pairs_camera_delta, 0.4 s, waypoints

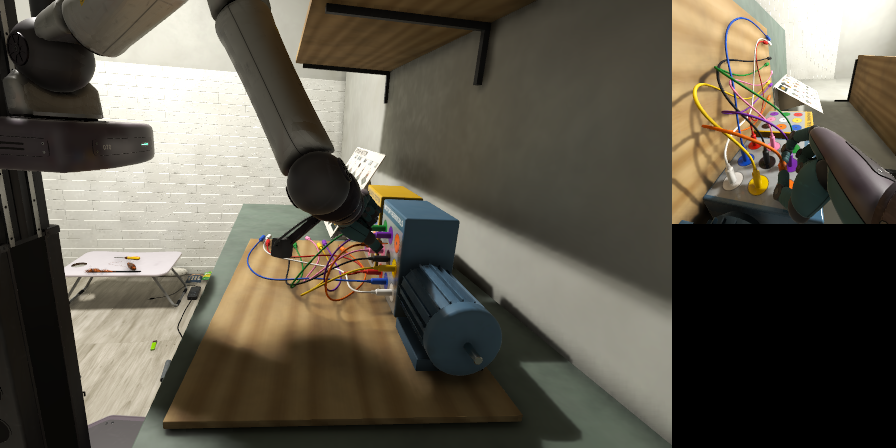R 72 37 631, 66 59 48, -28 -39 87, 0, tips 17 36 105, 23 57 108, 6 45 62, -10 44 55, -22 42 50. Base. Camera 1154, 6 -96 -26

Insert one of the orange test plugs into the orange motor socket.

position x=+2 y=-1 z=-2 rotation rx=+2.6 ry=+10.9 rz=+2.8 thumb thumb_x=+3 thumb_y=+10 thumb_z=-5 index index_x=-2 index_y=-11 index_z=-6 middle middle_x=+0 middle_y=+0 middle_z=+0 ring ring_x=+0 ring_y=+0 ring_z=+0 little little_x=+1 little_y=+0 little_z=+0 | base forward=+0 left=+0 turn_left=+0.0
